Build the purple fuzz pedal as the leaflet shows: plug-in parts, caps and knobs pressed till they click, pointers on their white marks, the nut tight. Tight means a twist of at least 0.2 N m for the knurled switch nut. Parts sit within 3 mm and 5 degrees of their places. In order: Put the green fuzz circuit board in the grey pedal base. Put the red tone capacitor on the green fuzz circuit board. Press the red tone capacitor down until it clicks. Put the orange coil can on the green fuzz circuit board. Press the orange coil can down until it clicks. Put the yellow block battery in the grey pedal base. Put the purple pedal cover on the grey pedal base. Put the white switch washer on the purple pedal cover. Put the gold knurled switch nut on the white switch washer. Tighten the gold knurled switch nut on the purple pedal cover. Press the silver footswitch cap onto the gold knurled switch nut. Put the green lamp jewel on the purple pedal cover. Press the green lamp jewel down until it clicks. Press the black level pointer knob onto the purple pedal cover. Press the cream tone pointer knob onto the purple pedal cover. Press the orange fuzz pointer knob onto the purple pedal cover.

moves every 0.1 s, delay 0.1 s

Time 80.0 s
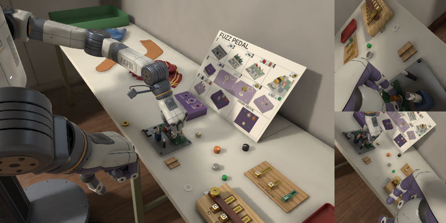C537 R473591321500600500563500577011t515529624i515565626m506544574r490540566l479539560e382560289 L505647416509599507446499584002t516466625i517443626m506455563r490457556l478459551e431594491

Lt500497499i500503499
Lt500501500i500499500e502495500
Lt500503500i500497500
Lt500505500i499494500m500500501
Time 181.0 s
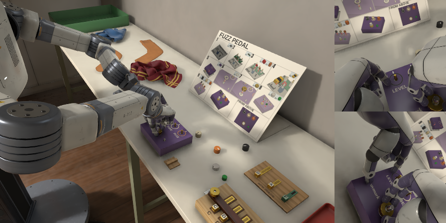C537 R492643416500600500546500589016t511531624i524562625m505562625r490543556l478542551e443568327 L491642434522590463414500449037t515489624i514418624m506456574r490460566l478461560e425608514

Rt516532486i497484494 Li501500501
Lt497500501
R499500501 Lt499499501
L499501501t500499501
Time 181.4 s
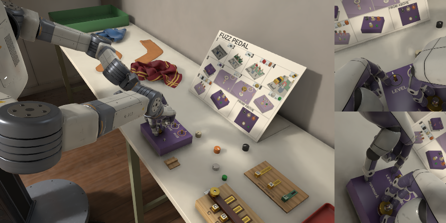C537 R492643415500600500543500590016t513531624i525563625m504561624r490543556l478542551e443569326 L491642433521590463414499449037t512489624i515418625m506456574r490460566l478461560e425607514

R500500500500500500500i496482493m501488494 Lt501499500
hold
Lt501499500
hold
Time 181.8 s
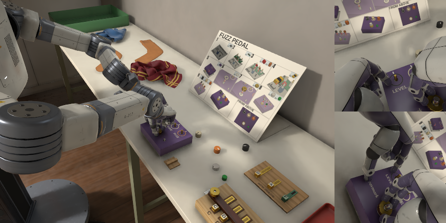C537 R493643415500600500543500590016t515531624i525563625m505561624r490543556l478542551e443569326 L491642434521590463414499449037t514489624i515418625m506456574r490460566l478461560e425607515

Rt512530487 Lt501499500
R498500501t506515495i497491497m500494497 Lt501499500
R498500502500501500500t500499500i500501500m500501500
Rt500498500i500502500m500502500 L500501500t501499500
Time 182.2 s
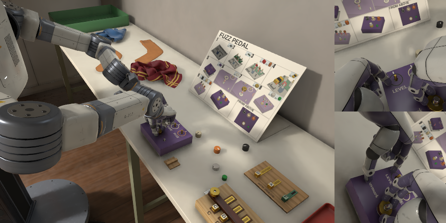C537 R493643415500600500543500590018t514530624i525564625m505561624r490543556l478542551e443569326 L491642434521590463414499449036t515488625i515418625m506456574r490460566l478461560e425608515

R498500502t501496500i500504500m500504500
Rt501493500i500508500m500508500r500498502l500499502
Rt502493500i499505500m501508500r500499504
Rt501496500i499502500m501505500r500497505l501498506 Li499500500
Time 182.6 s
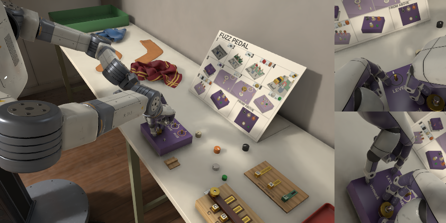C537 R492642416500600500544500590032t515523624i525571625m506569625r490541558l478541552e443568327 L491642434521590463414499449036t515488625i515418625m506456574r490460566l478461560e425608515

Rt501500500r500499506l501499503
Rt500501500r500500504l501498503
R500500500r500501503l501499503
R500491500r500500502 L500491500
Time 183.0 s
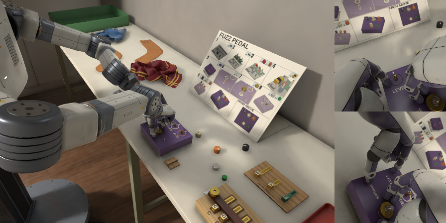C537 R492642416500600500544500590033t515522624i524571625m506571625r490541563l479539557e443568327 L491642434522590463414500449036t515488625i515418625m506456574r490460566l478461560e425608515

R501479500r500500502 L500476500
R512476492500506500500l500500501 L500459505501504500500
R529486479500516500500r500500501l500500501 L499451513503509502500e506472516
R546499469500524500500 L499448524505515502500t500501500e501464528
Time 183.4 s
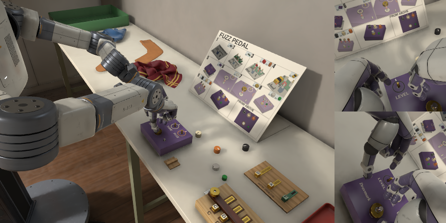C537 R497635412501600500552500585033t515523624i524571625m506571625r490541565l479539559e442565325 L491629436519591463411500454036t515488625i514418625m506456574r490460566l478461560e427601517

R553508465500527500500 L499450532507521503500
R555512464500528500500e506500510 L499453538509526503500
R555512464500529500500 L497454541510528502500
R556512464500529500500 L496455542510529501500
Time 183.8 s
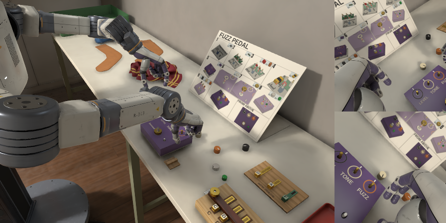C537 R519639398500600500581500559033t515523624i524571625m506571625r490541566l479539559e444566328 L489609450505596471401500485036t515488625i514418625m506456574r490460566l478461560e423587531

R554512465499528500500 L496456541510529500500
R545517469499524499500 L497457542510530499500
R531523480499516499500 L496458541510530499500e485475519
R516526490500508499500 L495458541510529497500e486477516
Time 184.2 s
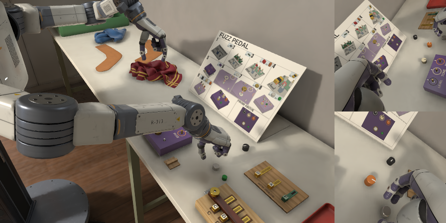C537 R537645386499600500595501531033t515523624i524571625m506571625r490541566l479539559e448571336 L487592468496599484403500526036t515488625i514418625m506456574r490460566l478461560e417577541

R507524497500503499500 L495458541510529496500e488479513
R501517499 L495464536509526496500e492483509
R500508500 L496470529507521496500
L497480519504514497500
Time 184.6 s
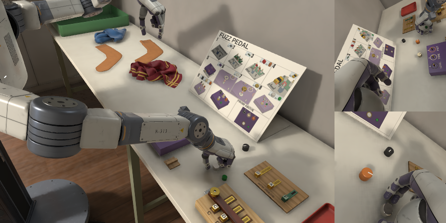C537 R539652385500600500596500528033t515523624i524571625m506571625r490541566l479539559e449575339 L486577483499600497419501558036t515488625i514418625m506456574r490460566l478461560e413569545

L499491509
hold
hold
L501500500
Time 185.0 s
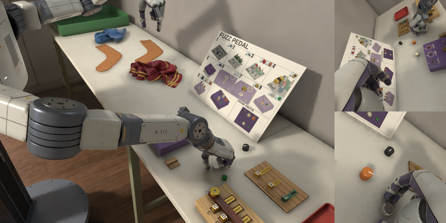C537 R539652385500600500596500528033t515523624i524571625m506571625r490541566l479539559e449575339 L485575485500600499422501563036t515488625i514418625m506456574r490460566l478461560e413568546

Rt500504500i499496500m500496500
R501500500
R503500500t500504500i500496500
Rt500504500i500496500m500496500
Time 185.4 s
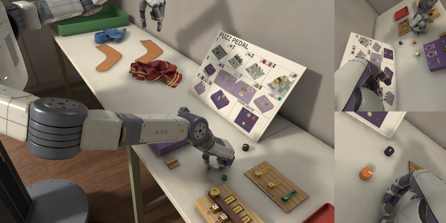C537 R539652385500600500596500528026t515526624i524567625m506567625r490541566l479539559e449575339 L485575485500600499422501563036t515488625i514418625m506456574r490460566l478461560e413568546

Ri500496500
Rt500503500i500496500m500496500
Rt500503500i500496500m500496500
Rt499504500i500496500
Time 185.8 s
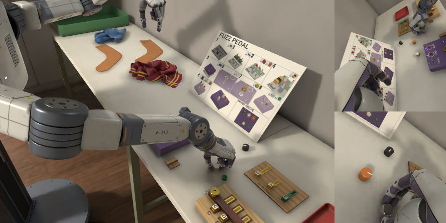C537 R539652385500600500596500528018t516530624i524562625m506563625r490541566l479539559e449575339 L485575485500600499422501563036t515488625i514418625m506456574r490460566l478461560e413568546

Rt499499500i500495500m500501500
Rt500504499i500498500m500499500
Rt502514496i499495498m500494498r500500498l500501498
Rt502519494i498494497m500492497r500500497l501500497
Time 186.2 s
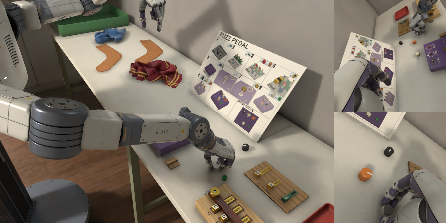C537 R539652385500600500596500528016t515530624i524560626m506563625r490541566l479539559e449575339 L485575485500600499422501563036t515488625i514418625m506456574r490460566l478461560e413568546

R499497500t502514496i499495498m500494498l501501497
R497487502500499500500t501515495i499493497m499492497r500500497l501501497
R491477506500496500500r500500497
R475474516500490500500l500500498e494479482
